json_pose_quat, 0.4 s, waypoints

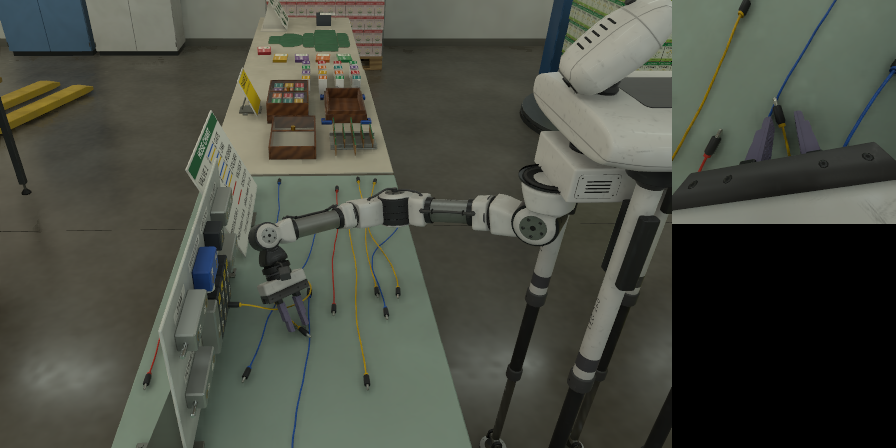R 806 69 24, -34 47 -82, 83 56 -2, 29. Base. Camera 763 1075 939, -4 -85 -53, -100 4 1
{"arm": {"position": [0.806, 0.069, 0.024], "rotation": [0.273, -0.449, -0.840, -0.135], "gripper": 0.029}, "base": [0.000, 0.000, 0.000]}

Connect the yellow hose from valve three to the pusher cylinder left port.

{"arm": {"position": [0.807, 0.070, 0.014]}}
